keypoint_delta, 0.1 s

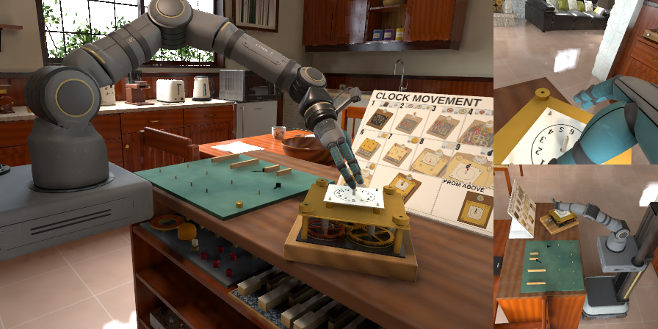R 199 184 629, 50 84 -20, -30 -5 -95, 81, tips 13 -11 103, 20 88 105, 5 90 106. Base. Camera 323, 0 26 97, 100 -1 0

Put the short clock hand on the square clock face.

R500494500t500501500i500502500m500500500 B500500500
